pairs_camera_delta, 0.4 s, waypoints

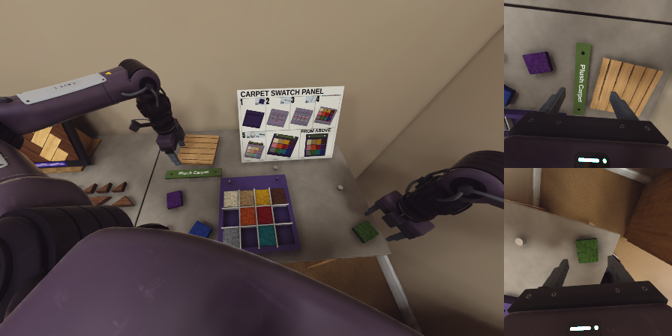R 396 176 521, 0 58 82, 42 74 -53, 75. L -279 -59 648, 0 57 82, -7 -82 57, 85. Base. Head 22 55. Camera 1436, 0 -58 -82

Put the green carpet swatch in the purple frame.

R: position x=-3 y=+36 z=+51 rotation rx=-0.2 ry=-0.2 rz=+0.1 | L: position x=+0 y=+0 z=+0 | base forward=+0 left=+0 turn_left=+0.0
